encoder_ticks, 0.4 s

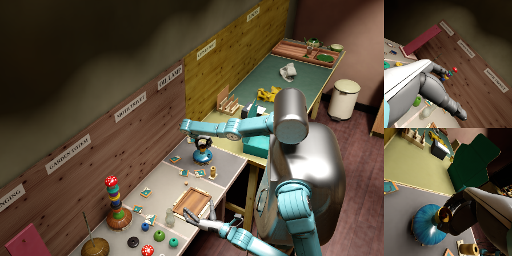R joints 53 22 -9 30 -6 -105 132, 454 -500 101, 2 -1 -100, -85 -53 -1, 35, tips 15 21 124, 25 72 125, 6 71 125. L joints -23 14 -14 128 27 -6 71, 385 102 296, 51 -86 7, -86 -51 0, 96, tips 15 12 123, 21 -106 124, 4 -106 125. Torso joints 410. Base. Camera 237 1050 1458, 14 -78 -61, -99 -17 -1
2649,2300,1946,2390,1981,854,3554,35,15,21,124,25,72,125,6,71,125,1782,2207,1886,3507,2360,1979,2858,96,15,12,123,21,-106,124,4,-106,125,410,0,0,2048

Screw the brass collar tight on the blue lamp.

2645,2300,1948,2404,1983,844,3554,21,15,20,124,25,71,125,6,70,125,1782,2208,1886,3507,2360,1979,2858,96,15,12,123,21,-106,124,4,-106,125,409,0,0,2048
